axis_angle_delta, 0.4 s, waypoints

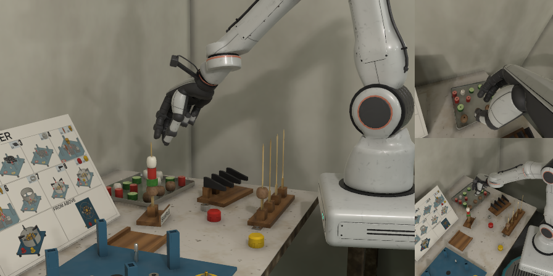R 598 -235 192, 36 13 -92, 44 -89 5, 29, tips 21 42 176, 34 92 178, 9 92 178, -14 57 94, -30 56 85. Base. Camera 278 1291 522, 13 -97 -21, -99 -13 0

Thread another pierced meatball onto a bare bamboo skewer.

position: 1.5 -1.5 -2.4; rotation: 0.09 -0.12 0.99 25.9; gripper: 2.8; thumb: 0.0 -0.1 0.0; index: 0.0 0.0 0.0; middle: 0.0 0.0 0.0; ring: 0.0 0.1 -0.1; little: 0.0 0.0 0.0
base: 0.0 0.0 0.0
